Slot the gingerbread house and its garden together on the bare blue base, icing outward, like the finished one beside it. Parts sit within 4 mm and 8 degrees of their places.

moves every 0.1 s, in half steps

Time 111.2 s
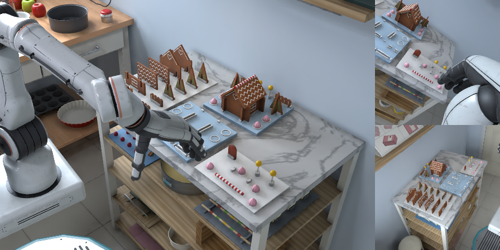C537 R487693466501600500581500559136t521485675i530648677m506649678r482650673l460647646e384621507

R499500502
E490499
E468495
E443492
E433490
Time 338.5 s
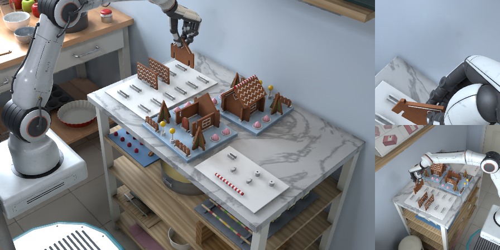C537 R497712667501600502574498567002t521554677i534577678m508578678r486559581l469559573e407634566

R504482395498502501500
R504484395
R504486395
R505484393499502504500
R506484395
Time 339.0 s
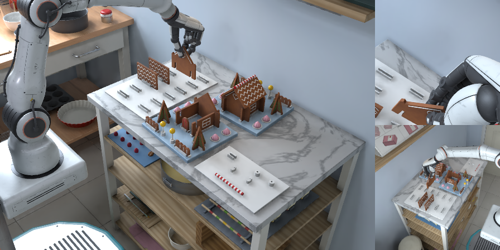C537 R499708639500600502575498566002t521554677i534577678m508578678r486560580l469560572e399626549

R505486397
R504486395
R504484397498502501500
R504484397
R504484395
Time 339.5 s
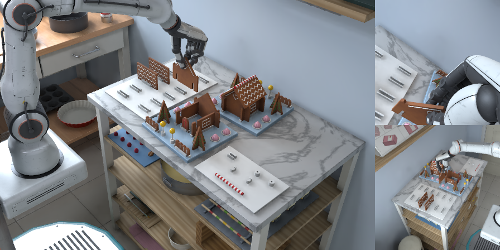C537 R501704610500600502576498565002t521554677i534577678m508578678r486560580l469560572e389622538

R505486399498502501500
R504490401
R505496406
R505504412
R503518426498502501500
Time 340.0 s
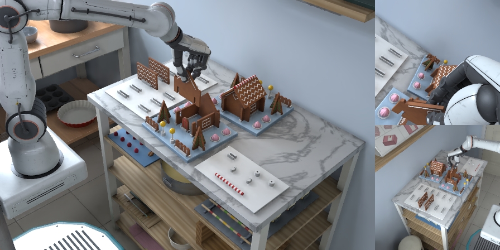C537 R503703585500600502577499564002t521554677i534577678m508578678r486560580l469560572e383621533

R503534440
R501540463
R499536483
R499524496
hold
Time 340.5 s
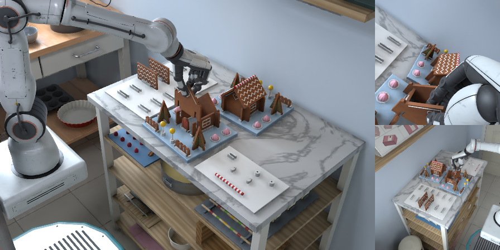C537 R503712578500600501577500564002t521554677i534577678m508578678r486560580l469560572e383622533

hold
hold
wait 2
R499500502
hold
hold
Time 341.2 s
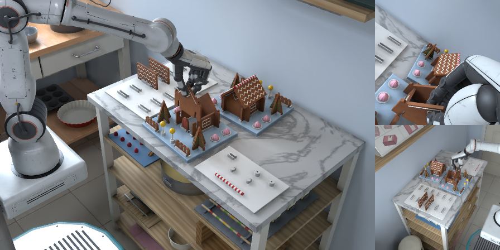C537 R503712579500600501577500564002t521554677i534577678m508578678r486560580l469560572e384622533

R498498499
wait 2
R500502500501502498500
R501506498501504496500
R499508498501504498500
R498510499501504498500
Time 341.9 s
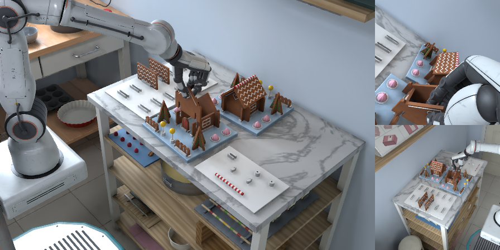C537 R504714578501600501579498562002t521554677i534577678m508578678r486560580l469560572e383621533

R500510500
R500510500
R499510498
R498510499
R498508499
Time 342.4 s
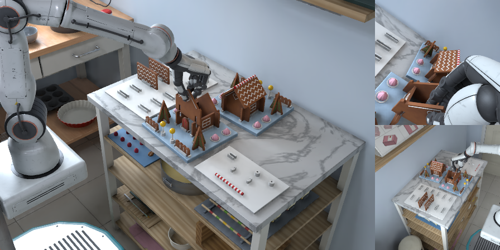C537 R504717579502600501579498561002t521554677i534577678m508578678r486560580l469560572e383622533

R498510499
R498510499
R500510500
R500508500
R499508498
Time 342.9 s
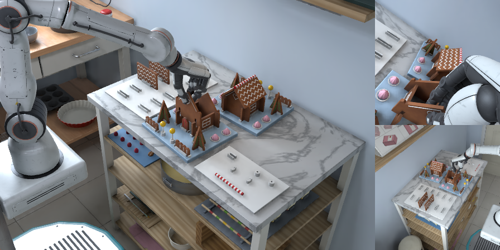C537 R504720579502600501579498561002t521554677i534577678m508578678r486560580l469560572e384622533

R499510498
R498510499
R498510499
R498510499
R500510500
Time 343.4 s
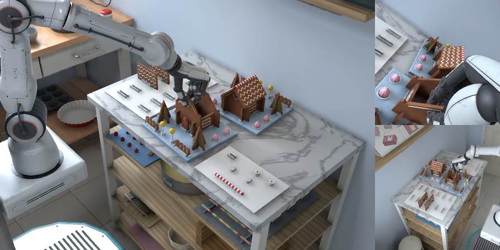C537 R504723578502600501579498561002t521554677i534577678m508578678r486560580l469560572e385622533

R500510500
R498510499
R498508499
R498508499
R500510500
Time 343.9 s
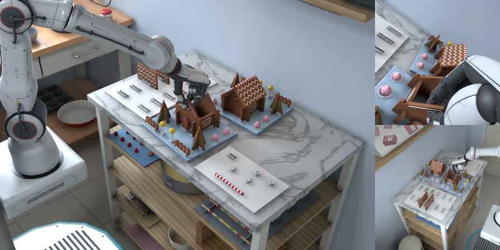C537 R504726579502600501579498561002t521554677i534577678m508578678r486560580l469560572e387622534

R500510500
R498508499
R498510499
R498510499
R498510499
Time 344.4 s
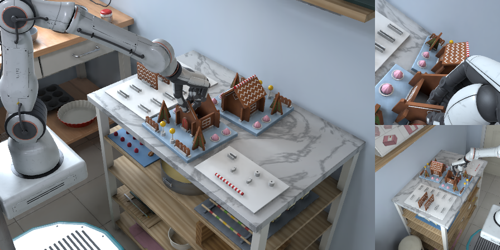C537 R504729579502600501579498561002t521554677i534577678m508578678r486560580l469560572e388622534

R499508498
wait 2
R500502500
hold
Rt501510497i499494498m500496498r500501499
Rt500503499i500498499m500499499
Rt500499500i500501500m500501500r500499500
Rt500499500i500502500m500501500r500499500
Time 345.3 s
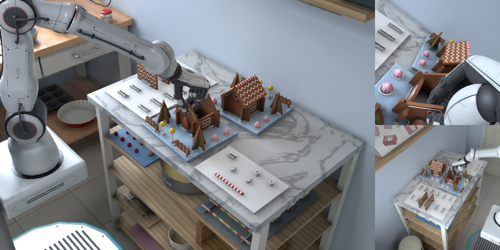C537 R504730579502600501579498561005t521552677i534578678m509579678r486560580l469560572e388622534

Rt500498500i499502500m500502500
R498500499t500498500i500503500m500503500
Rt500494500i500507500m500506500r500500502l500499502
Ri500508500m500506500r500499505
Ri500506500l501497507
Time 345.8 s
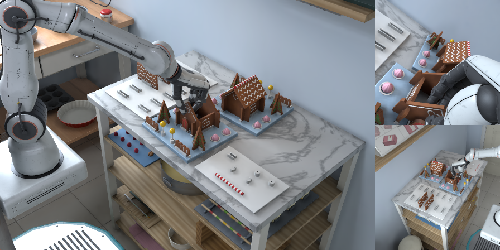C537 R504730578502600501579498561018t521547677i534586678m509585678r486559583l468559574e388622534

Rm500502500r500498509l502496506
R500496500l501498507
R498484499r500499506l501499506
R498470499
R498458499r500500503
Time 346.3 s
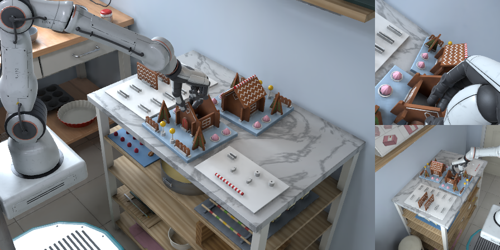C537 R504726579502600501579498561020t521546677i534587678m509586678r486557592l470555584e387622534

R498454499
R496452505
R491458516
R476476545499498502500
R462494572
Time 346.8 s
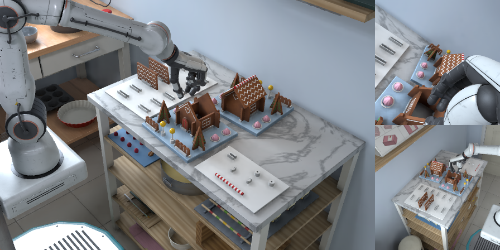C537 R500716586501600501579498562020t521546677i534587678m509586678r486557594l470555584e382621533

R453506586500498500500
R451506588500496500500
R450508590
R452510592502496501500
R452510590
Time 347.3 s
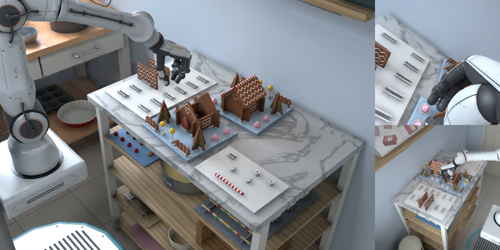C537 R486719610501600500577499564020t521546677i534587678m509586678r486557594l470555584e380621534

R451510588502498501500
R451508588502496501500
R452508590
R452508590502498501500
R453510588502496501500
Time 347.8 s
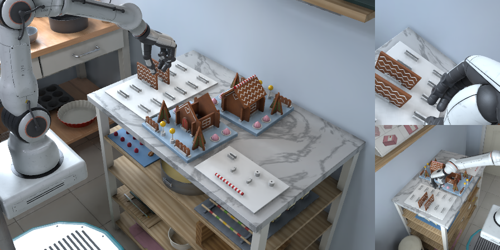C537 R473722635501600500575499566020t521546677i534587678m509586678r486557594l470555584e383622538

R453510588
R453510586
R456512577504498501500
R462514566502496501500
R475516543
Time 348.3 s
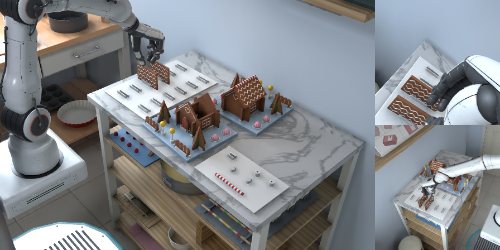C537 R461726657501600500573499568020t521546677i534587678m509586678r486557594l470555584e388623548

R487516523
R496510507504500501500
hold
hold
hold
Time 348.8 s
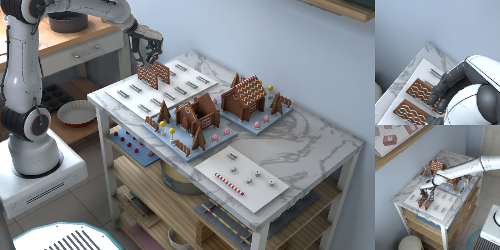C537 R460728659501600501573499568020t521546677i534587678m509586678r486557594l470555584e388624550

hold
hold
R499498496
hold
R501498496
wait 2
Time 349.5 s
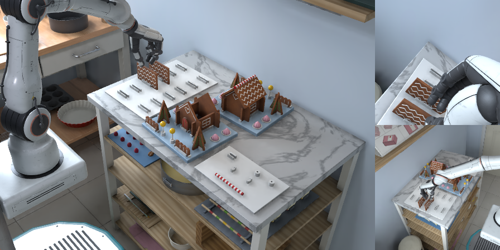C537 R460728658501600501573499568020t521546677i534587678m509586678r486557594l470555584e388624550

hold
R501510496
R503524497
R503532497
R501532498
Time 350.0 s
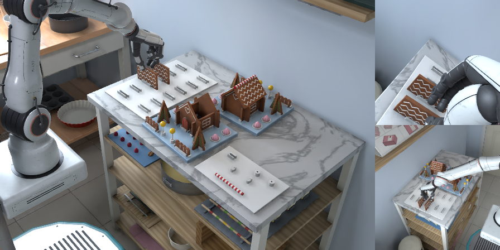C537 R461733658500600501573499568020t521546677i534587678m509586678r486557594l470555584e390624552

R499528498
R501522498
R501512498
hold
hold
Rt500504500i500496500m500498500
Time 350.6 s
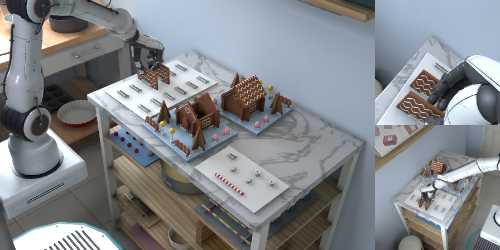C537 R461738658500600501573499568020t521546677i534587678m509586678r486557594l470555584e391625554

Rt500506500i500494500m500496500
Ri500494500m500496500
Rt500505500i500493500m500495500
Rt500505500i500494500m500495500
Rt500505500i500493499m500495500
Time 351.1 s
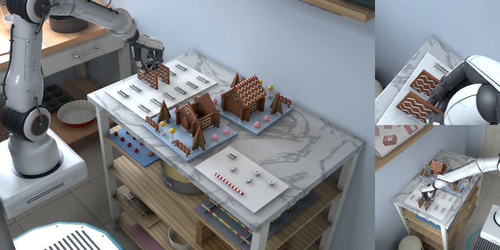C537 R461737658501600501573499568005t521553677i534579679m509580678r486557594l470555584e391625554

Rt500500499i499498499m500495500
Rt500504499i499496499m500499500
Rt501509497i498495498m500498498r500500498l500500498
Rt502515496i499493498m500497498r500500496l501500496
R499498498t502515495i498492497m500495497r500500496
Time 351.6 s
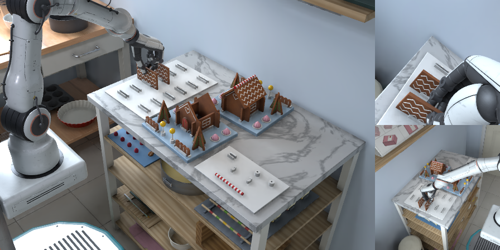C537 R461737658501600501574499568003t521553677i534577679m509578678r486557592l470555583e391625554

R499486498r500500496l501501496
R499474496r500500496l501501496
R504466493498496499500r500500496
R508466486496492501500r500501496l500501497
R518468476491488502500r500501496l500501497
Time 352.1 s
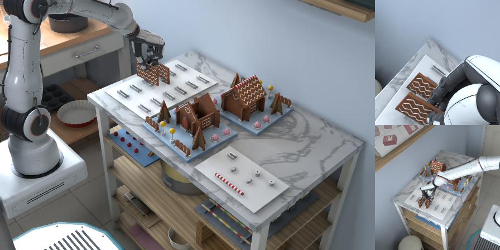C537 R461731657501600500571500570002t521554676i534577679m509578677r486557585l470557577e390624551

R525472466487482502500
R529474459487476502500r499501496l500501497
R533472453485474502500
R536472450483472501500
R539472447480468503500r500502499l500501499
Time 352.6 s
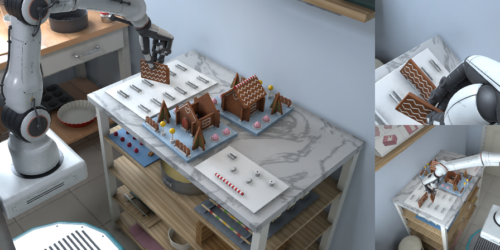C537 R470724645502599486554511583002t521554676i534577679m509578677r486558581l469558573e392624549

R539472445480468503500
R540470443480468503500
R538470442479468502500r499502499
R538472442479468500500
R538472442479468500500
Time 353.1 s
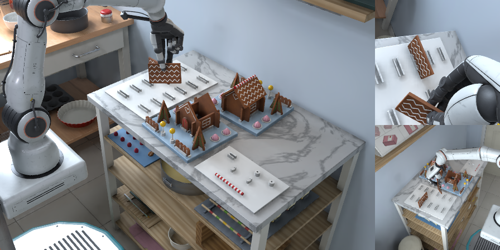C537 R481716629508595470527527592002t521554676i534577678m509578677r486561580l469559572e397625549

R538472442479468502500
R538474442479468502500
R538474442479468502500
R538474442479470502500
R538474442479470502500
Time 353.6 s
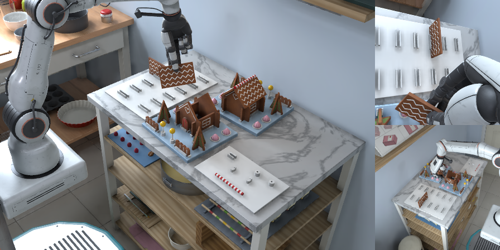C537 R493709614518588457498544590002t521554676i534577678m509578677r485561580l469559572e404628551

R536478442479468502500
R536480442477468501500
R537486440477468501500
R537490440477470501500
R537498440477470501500
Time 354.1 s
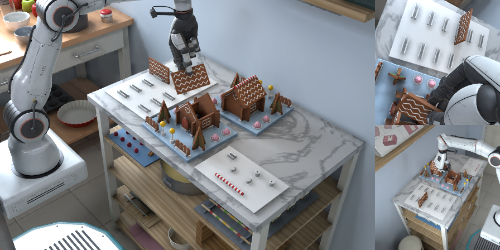C537 R504704598532580449472559575002t521554676i534577679m509578677r485561580l469559572e410630552

R536506442479468500500
R531524446481472501500
R526540454483476501500
R518550468487484500500
R508554481492492500500
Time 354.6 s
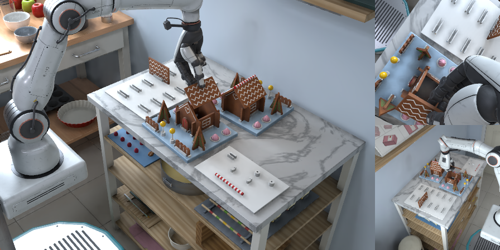C537 R513712585544572447455569557002t521554676i534577678m509578677r485561580l469559572e414632553

R500548494
R498534499
R498516499
hold
hold
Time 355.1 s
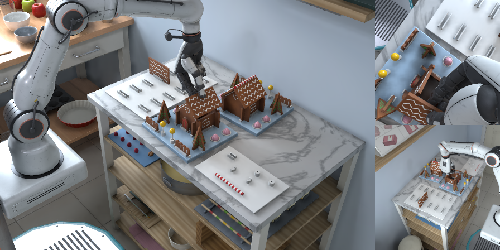C537 R513720584545571446455570555002t521554676i534577679m509578677r485561580l469559572e416633554

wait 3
R498498499
hold
hold
R498500499502502499500
R498502499504504499500
R499504498504504499500
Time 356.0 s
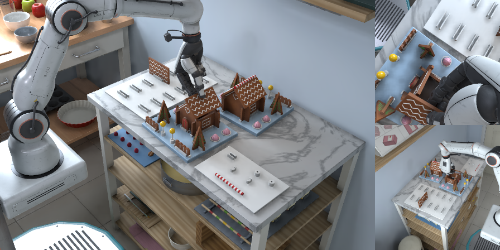C537 R513721585544572446456569557002t521554676i534577678m509578677r485561580l469559572e415633553

R501508498504504499500
R499508498504504499500t502513496i499493498m499494497
R499508498
R499508498
R498508499
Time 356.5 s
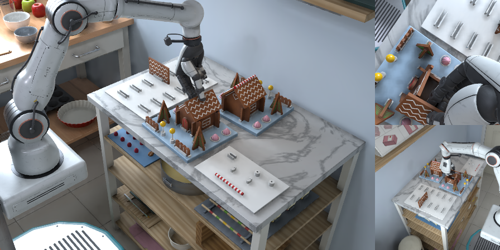C537 R513723584543573447458568560002t521554677i535577679m509578677r485561580l469559572e415633553

R498508499
R498508499
R498506499
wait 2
Rt501507498i499497499m500497499
Rt500501500i500501500m500500501
Rt500499500m500501500
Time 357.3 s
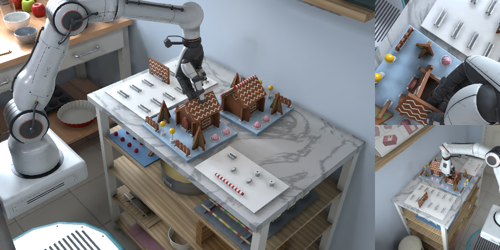C537 R513725585543573447458568560005t521552677i535577679m509579678r485561580l469559572e416633553

Rt500499500i500502500m500502500
Rt500499499i500502500m500503499
R499500498t500498500i500503500m500503500
Rt501493499i500510499m500507500r500497504l501498504
Rt501493500i499508500m500505501r501496505l500498504
Rt501496500i499506500r500499507l501498508
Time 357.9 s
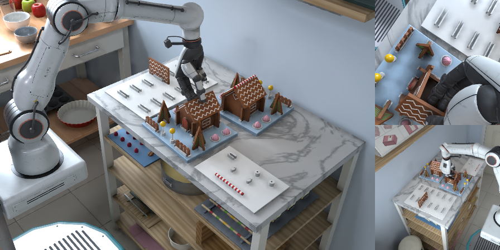C537 R513725584543573447457568560018t521546676i534586678m509585678r486558583l469557575e416633553

Rt500500501m500501500r500499504l501498506
R495492503t500502500l501500505
R491484508r500500503l500500502
R485474514r500500503l500500503
R484466518
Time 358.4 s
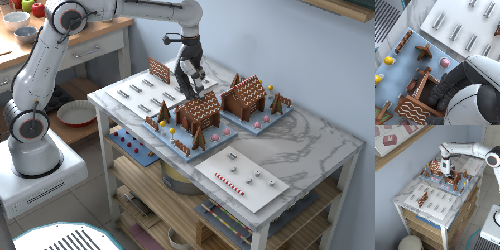C537 R512722586543573447457568559019t521546677i534587678m509586678r486558589l469556582e414632553

R485464516r500500503
R492470506r500500503l501500501
R496480501r500500503
hold
hold
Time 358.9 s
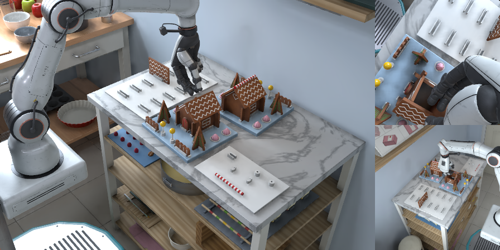C537 R510716589543573447457568559019t521547677i534587678m509586678r486558593l470556584e413632553

hold
R497498503502500501500t500494500i500505499m500506500
R494498507504498501500t500489500i500511499m500511500
R488500511506498500500t500484500i500515500m500516500
R485502514506498500500t500482500i500517500m500517500
R484502520508496500500t500482500i500517500m500518500
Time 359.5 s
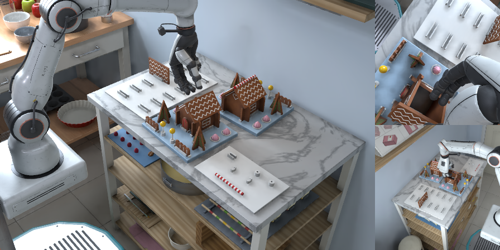C537 R508716592543575450456566562050t521531677i534602678m509603678r486558593l470556584e411631553

R482504524510494501500t500482500i500518500m500518500
R479502529512494502500t500482500i500518500m500518500
R476502532512494502500t500482500i500518500m500517500
R473504536514494502500t500482500i500517500m500517500
R473506536515494500500t500482500i500517500m500517500
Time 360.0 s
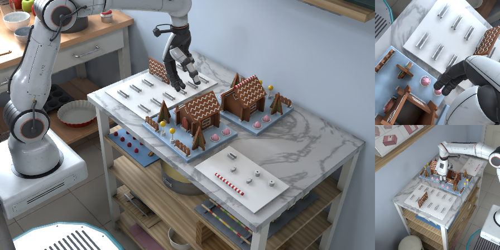C537 R502718601545580461452558566107t521502677i534631678m509631678r486558593l470556584e408629552

R473504536515494500500t500483499i500516500m500517500
R473504536516494503500t500488498i500511499m500513500
R475504536516494503500i500506499
R475504536515494500500
R472504538515492500500
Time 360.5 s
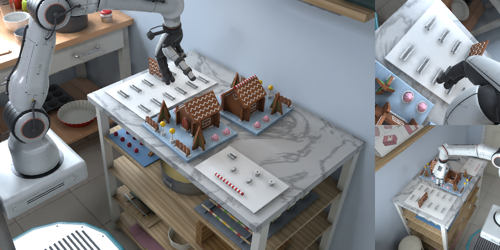C537 R495720612546585474448549570136t521485675i534649677m509649678r486558593l470556584e404628551

R473506536516492503500
R475506536516494503500
R475504536516494501500
R473506536515494500500
R473506536514492502500
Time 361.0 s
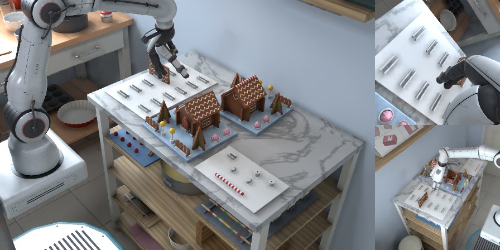C537 R488722624546588489443539573136t521484675i534649677m509649678r486558593l470556584e401626550

R475506536516492503500
R475504534516494503500
R475506534515494500500
R475506536515494500500
R473506536516492503500
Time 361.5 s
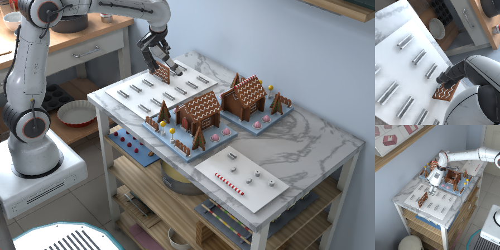C537 R481724635545589503438528573136t521484675i534649677m509649678r486558593l470556584e399626550

R475506534516492503500
R475506534515494500500
R473506536515494500500
R475504536516492501500
R475506534516492503500
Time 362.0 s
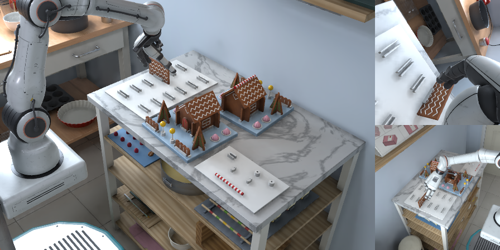C537 R473726646543588518433518572136t521484675i534649677m509649678r486558593l470556584e398626550

R475508534514494502500
R475508534514494502500
R478506533515494500500
R481508530514494502500
R484508526512494502500
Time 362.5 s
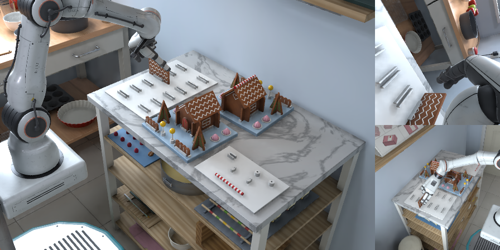C537 R467729657540586531429508570136t521484675i534649677m509649678r486558593l470556584e399626552

R487508523510496501500
R490508518506496500500
R494508513504498499500
R498506508504498501500
R499506504
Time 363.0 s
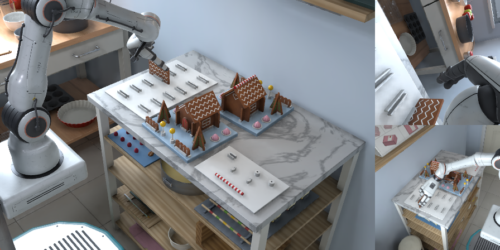C537 R465731662539584537427504568136t521484675i534649677m509649678r486558593l470556584e400627554

hold
hold
hold
hold
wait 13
R506510500501502498500
